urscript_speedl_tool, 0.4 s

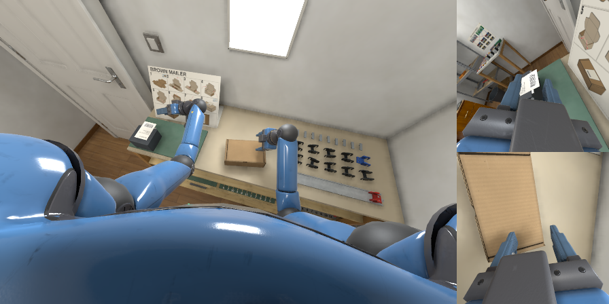R 161 686 405, -29 89 35, 5 -35 93, 64. L -351 628 561, -93 33 14, 34 73 59, 42. Base. Head 9 63. Camera 1651, 0 89 45, 100 0 0

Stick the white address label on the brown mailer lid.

speedl(in_tool([0.000, 0.001, 0.001, 0.00, 0.00, 0.00]), a=5) # right
rq_move(80) # right
speedl(in_tool([-0.065, 0.043, 0.137, 0.32, -0.07, -0.21]), a=5) # left
rq_move(143) # left
set_base([0.000, 0.000, 0.000])
set_head([0.00, 0.00])
